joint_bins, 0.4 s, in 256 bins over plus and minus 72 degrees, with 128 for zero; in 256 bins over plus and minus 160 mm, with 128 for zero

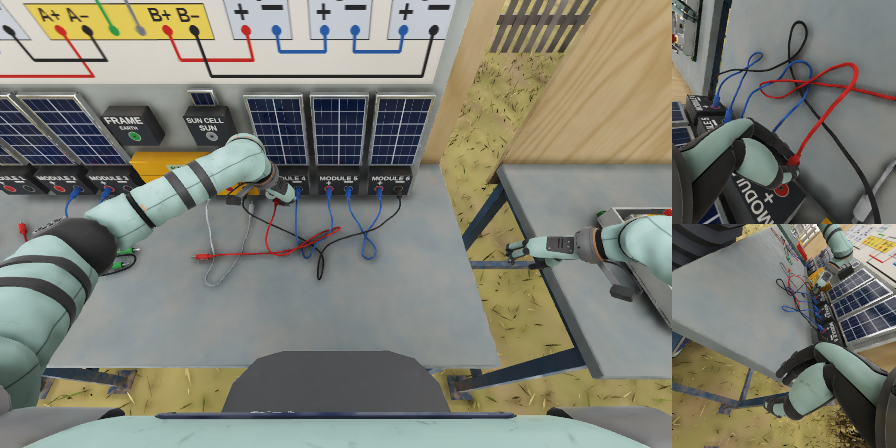R joints -7 71 -8 103 116 -63 -51, 348 -409 90, 13 -6 -99, 42 91 0, 27, tips 12 19 104, 18 59 105, 3 59 105. L joints 51 37 -53 82 81 -78 -35, 533 150 81, 40 36 -84, 4 91 41, 8, tips 12 -29 104, 17 -49 105, 3 -49 105. Torso joints 390. Base. Head 0 54. Camera 73 -2 632, 57 0 -82, 0 -100 0

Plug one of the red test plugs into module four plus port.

128 128 128 128 128 128 128 85 128 128 128 128 128 128 128 128 128 127 128 128 131 122 129 139 0 128 128 128 128 128 128 128 128 128 128 128 128 128 128 128
